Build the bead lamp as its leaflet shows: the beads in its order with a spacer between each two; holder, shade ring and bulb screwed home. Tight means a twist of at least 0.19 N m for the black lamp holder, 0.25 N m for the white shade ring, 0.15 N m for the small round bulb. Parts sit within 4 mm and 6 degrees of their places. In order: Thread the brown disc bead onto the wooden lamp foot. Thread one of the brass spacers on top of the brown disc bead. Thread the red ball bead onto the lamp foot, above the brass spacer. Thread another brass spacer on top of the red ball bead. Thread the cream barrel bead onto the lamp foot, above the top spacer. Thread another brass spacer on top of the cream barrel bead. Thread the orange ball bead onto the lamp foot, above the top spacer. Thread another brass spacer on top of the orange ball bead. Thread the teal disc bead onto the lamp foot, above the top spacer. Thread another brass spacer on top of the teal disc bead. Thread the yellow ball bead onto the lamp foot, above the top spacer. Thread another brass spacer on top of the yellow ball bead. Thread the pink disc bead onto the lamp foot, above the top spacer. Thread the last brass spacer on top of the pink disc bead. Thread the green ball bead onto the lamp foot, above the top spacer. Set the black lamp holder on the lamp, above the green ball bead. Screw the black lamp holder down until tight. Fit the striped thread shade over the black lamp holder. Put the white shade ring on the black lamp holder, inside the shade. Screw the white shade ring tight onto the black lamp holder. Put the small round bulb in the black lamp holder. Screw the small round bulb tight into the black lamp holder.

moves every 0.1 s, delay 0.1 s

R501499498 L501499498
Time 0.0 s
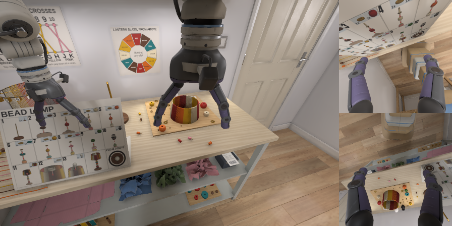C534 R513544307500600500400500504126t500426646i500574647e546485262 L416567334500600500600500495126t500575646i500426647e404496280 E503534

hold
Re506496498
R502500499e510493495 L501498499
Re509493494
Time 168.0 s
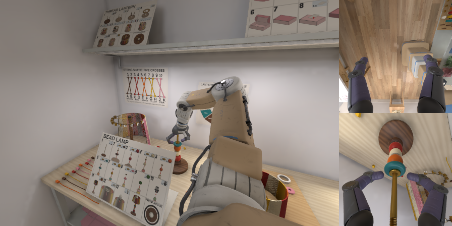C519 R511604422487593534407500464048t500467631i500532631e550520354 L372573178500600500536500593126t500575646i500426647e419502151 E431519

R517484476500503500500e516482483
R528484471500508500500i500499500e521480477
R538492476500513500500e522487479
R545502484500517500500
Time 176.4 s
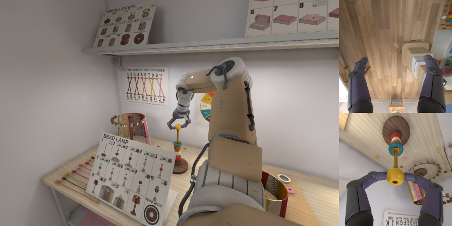C519 R512582423487593534407500464030t500476629i500523630e546506348 L372573178500600500536500593126t500575646i500426647e420502151 E431519

R501503498
R501501498
hold
hold
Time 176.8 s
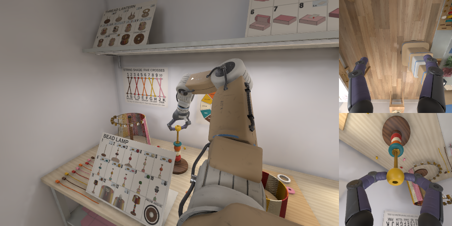C519 R512584423486593535407500464030t500476629i500523630e546507348 L372573178500600500536500593126t500575646i500426647e420502151 E431519

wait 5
R501510498
R501523498
R501535499
R501540499
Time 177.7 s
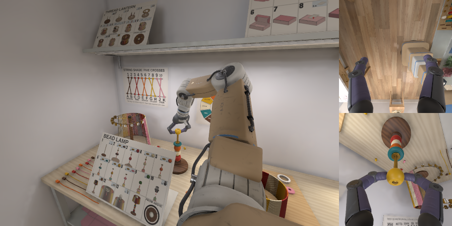C519 R512591423486593534407500464030t500476629i500523630e547510350 L372573178500600500536500593126t500575646i500426647e420502151 E431519

R501530498
R501515498
R501504498
hold
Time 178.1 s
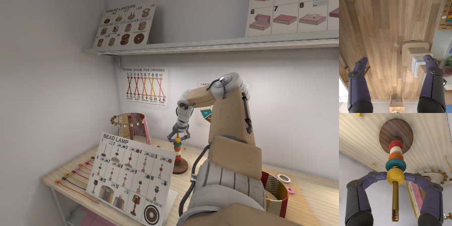C519 R512602423486593534407500464030t500477629i500523630e549517353 L372573178500600500536500593126t500575646i500426647e420502151 E431519

hold
hold
Rt500504498i500493498
Rt500499500i500499500
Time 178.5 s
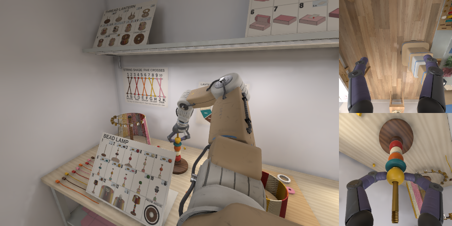C519 R512603423486593535407500464030t500477629i500523630e549517353 L372573178500600500536500593126t500575646i500426647e420502151 E431519

Rt500498500i500502500
Rt500496501i500504500
Rt500493502i500506500
Rt500494501i500506500
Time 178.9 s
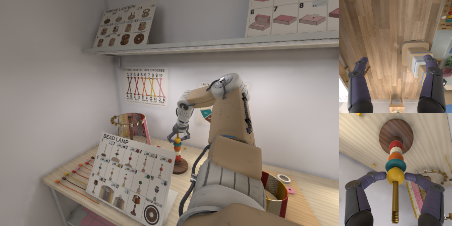C519 R512603423486593535407500464036t500473630i500526630e549517353 L372573178500600500536500593126t500575646i500426647e420502151 E431519

Rt500497500i500504500
hold
R502496495
R504491488
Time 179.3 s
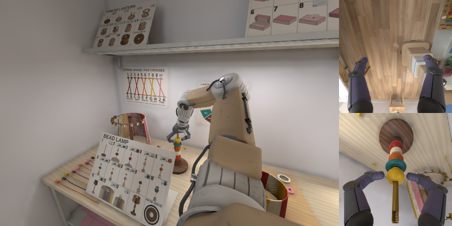C519 R512603422486593535407500464045t500469630i500531630e549517353 L372573178500600500536500593126t500575646i500426647e420502151 E431519

R507485481
R509481476
R510481476
R508485480
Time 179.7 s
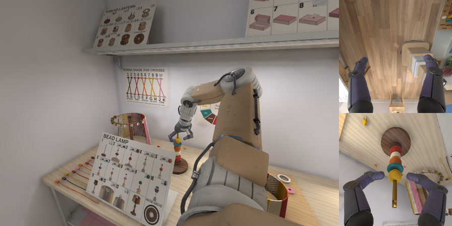C519 R515597415486593535407500464045t500469630i500531630e554512348 L372573178500600500536500593126t500575646i500426647e419502151 E431519

R505491488
R503495494
hold
hold
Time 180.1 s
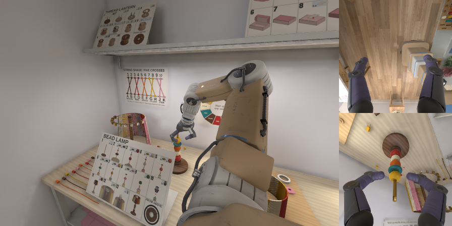C519 R516594410486593535407500464045t500469630i500531630e557509344 L372573178500600500536500593126t500575646i500426647e419502151 E431519

hold
R500498499
R498498499 B499499500
R496498499 B497499500
R496498499 B495498500
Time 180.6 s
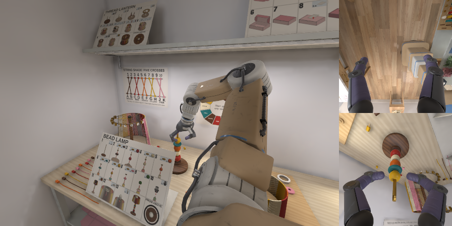C519 R516594411487593535407500464045t500469630i500531630e557509344 L372573178500600500536500593126t500575646i500426647e419502151 E431519

R494498498500500500500 B493497500
R492498498 B492497500
R491498499 B491497500
R489498499 B490496500
